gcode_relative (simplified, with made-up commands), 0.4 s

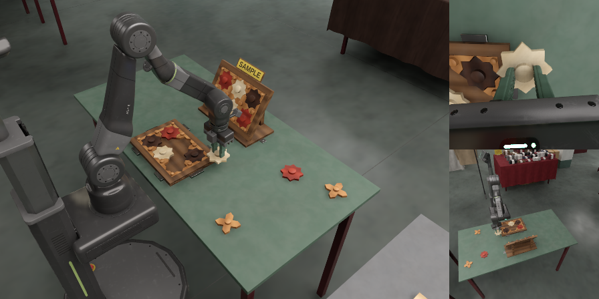R 460 -98 85, 0 3 -100, 11 -99 -3, 28. Base. Camera -176 -945 1061, 46 58 -67, 79 -62 0

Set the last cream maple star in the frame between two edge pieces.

G91 G1 X-21.1 Y94.2 Z0.8 A1.7 B0.4 C-3.2 S0.0
